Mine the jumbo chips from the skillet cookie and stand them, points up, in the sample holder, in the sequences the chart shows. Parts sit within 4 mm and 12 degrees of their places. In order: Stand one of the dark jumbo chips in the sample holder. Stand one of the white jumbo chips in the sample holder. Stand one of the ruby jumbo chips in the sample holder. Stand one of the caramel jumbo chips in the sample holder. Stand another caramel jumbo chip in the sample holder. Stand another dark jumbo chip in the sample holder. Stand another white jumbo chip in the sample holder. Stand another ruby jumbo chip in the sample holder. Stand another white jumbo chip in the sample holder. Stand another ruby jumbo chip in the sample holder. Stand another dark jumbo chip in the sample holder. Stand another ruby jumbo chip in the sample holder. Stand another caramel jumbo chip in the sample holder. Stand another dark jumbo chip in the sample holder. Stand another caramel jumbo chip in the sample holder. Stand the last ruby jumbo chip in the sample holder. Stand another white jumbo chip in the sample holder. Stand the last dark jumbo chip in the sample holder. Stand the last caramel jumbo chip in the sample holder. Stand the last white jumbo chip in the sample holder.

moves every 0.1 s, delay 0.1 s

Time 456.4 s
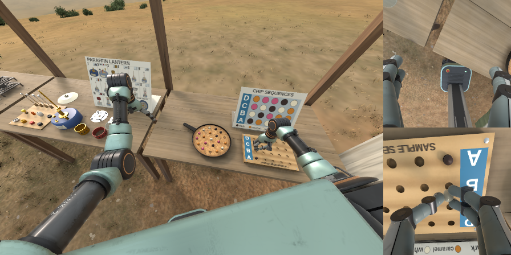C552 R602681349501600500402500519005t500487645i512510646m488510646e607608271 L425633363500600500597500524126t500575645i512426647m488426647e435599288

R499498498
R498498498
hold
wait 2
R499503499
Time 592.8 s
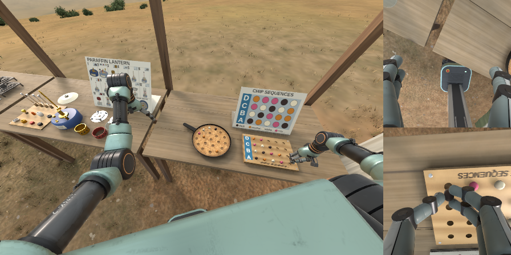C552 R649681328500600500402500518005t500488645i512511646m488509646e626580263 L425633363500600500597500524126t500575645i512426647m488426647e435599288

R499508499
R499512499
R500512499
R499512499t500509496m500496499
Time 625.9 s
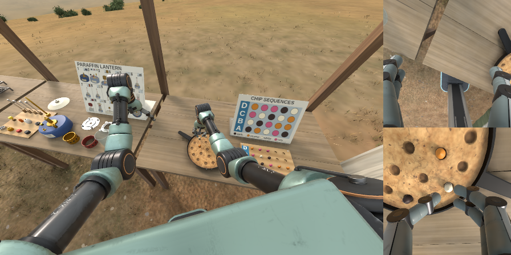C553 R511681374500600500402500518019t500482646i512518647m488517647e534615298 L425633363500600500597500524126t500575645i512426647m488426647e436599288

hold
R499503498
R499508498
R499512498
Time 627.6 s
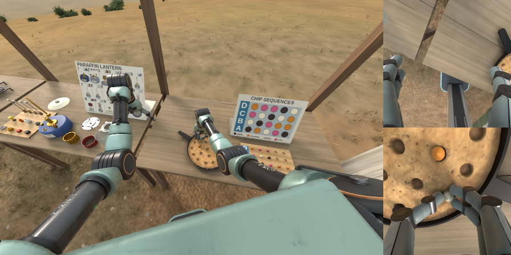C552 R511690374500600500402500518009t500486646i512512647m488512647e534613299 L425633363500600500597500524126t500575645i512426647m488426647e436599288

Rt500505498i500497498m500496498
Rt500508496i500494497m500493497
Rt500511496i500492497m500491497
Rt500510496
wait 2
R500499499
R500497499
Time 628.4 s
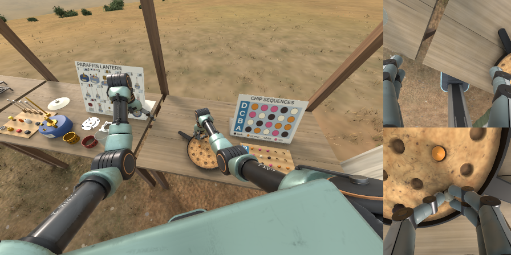C552 R511690374500600500402500518005t500488645i512510646m488511647e534613299 L425633363500600500597500524126t500575645i512426647m488426647e436599288

R500495499
R500493499
R500492498
R501489498
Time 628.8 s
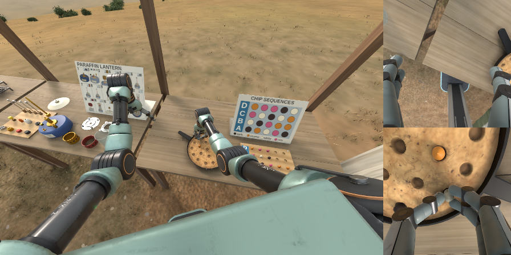C553 R511688374500600500402500518005t500488645i512510646m488510647e534614299 L425633363500600500597500524126t500575645i512426647m488426647e436599288

R506484496
R514481494
R527481491
R538484487
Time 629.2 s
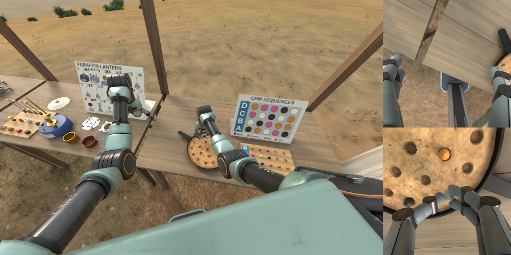C553 R513683373500600500402500518005t500488645i512510646m488510647e536616296 L425633363500600500597500524126t500575645i512426647m488426647e436599288

R546489485
R549495484
R552498483
R551499483
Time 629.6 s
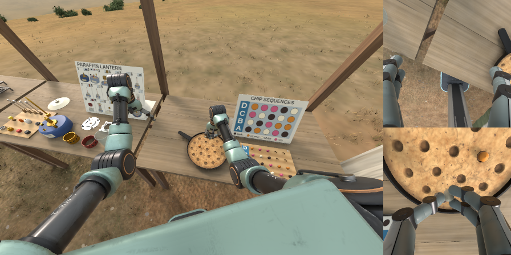C552 R532678367500600500402500518005t500488645i512510646m488510647e549623289 L425633363500600500597500524126t500575645i512426647m488426647e436599288

R551499482
R551499482
R551499483
R551499484
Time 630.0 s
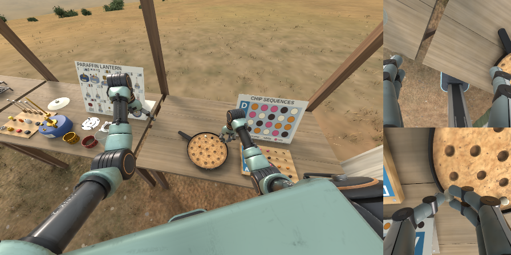C552 R554678360500600500402500518005t500488645i512510646m488510647e568625281 L425633363500600500597500524126t500575645i512426647m488426647e436599288

R553499483
R550499483
R550499482
R551499482
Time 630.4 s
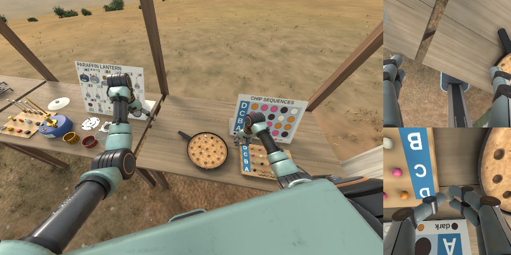C552 R575678354500600500402500518005t500488645i512510646m488510647e589619275 L425633363500600500597500524126t500575645i512426647m488426647e436599288

R551499482
R551499482
R551499483
R551499483
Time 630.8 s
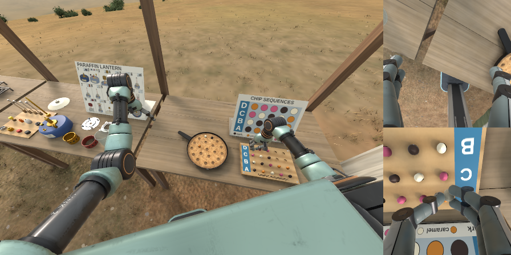C552 R597678347500600500402500518005t500488645i512510646m488510647e608607268 L425633363500600500597500524126t500575645i512426647m488426647e435599288

R550501483
R549502483
R546503483
R541504485
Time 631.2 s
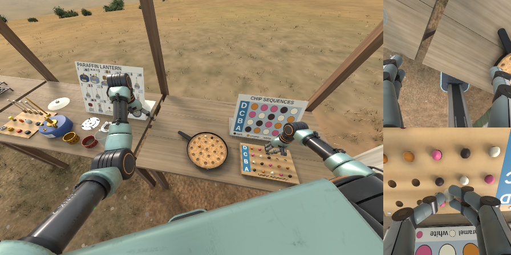C552 R619679340500600500402500518005t500488645i512510646m488510647e620593265 L425633363500600500597500524126t500575645i512426647m488426647e435599288

R530503489
R517501493
R507500496
hold
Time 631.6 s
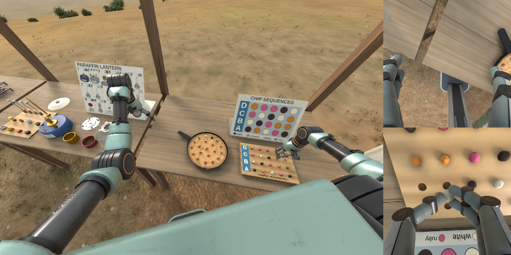C552 R632681336500600500402500518005t500488645i512510646m488510647e623587264 L425633363500600500597500524126t500575645i512426647m488426647e435599288

hold
hold
hold
R499498498
R498498498
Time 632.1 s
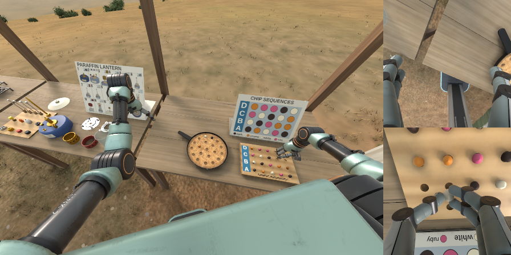C552 R633681336500600500402500518005t500488645i512510646m488510647e623587264 L425633363500600500597500524126t500575645i512426647m488426647e435599288

R498498498
hold
hold
R499503499
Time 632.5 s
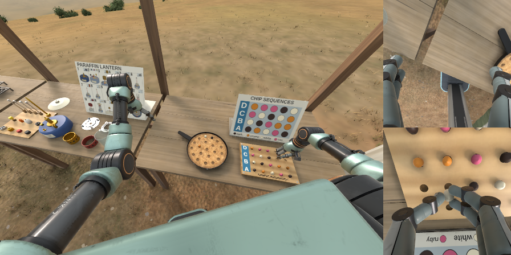C552 R632681335500600500402500518005t500488645i512510646m488510647e623587264 L425633363500600500597500524126t500575645i512426647m488426647e435599288

R499508499
R499511499
R499512499
R499512499
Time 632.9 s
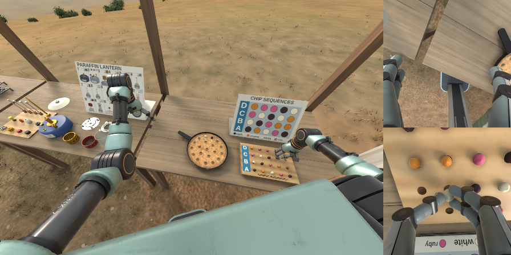C552 R632685336500600500402500518005t500488645i512510646m488510647e621591264 L425633363500600500597500524126t500575645i512426647m488426647e435599288

R500509499
R500506498
R499503498
R499501499
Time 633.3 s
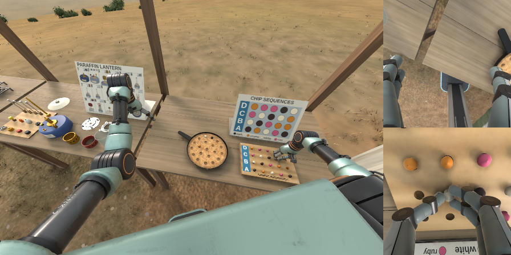C552 R632689335500600500402500518005t500488645i512510646m488510647e618596265 L425633363500600500597500524126t500575645i512426647m488426647e435599288

hold
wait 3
Rt500507497i500495498m500495498
Rt500502499i500498499m500498499
Rt500499500i500501500m500501500
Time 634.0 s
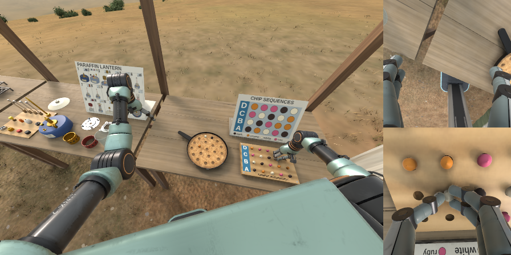C552 R632689336500600500402500518005t500488645i512510646m488510647e618597265 L425633363500600500597500524126t500575645i512426647m488426647e435599288

Rt500498500i500502500m500502500
Rt500497500i500503500m500503500
Rt500496500i500504500m500505500
Rt500494500i500506500m500507500
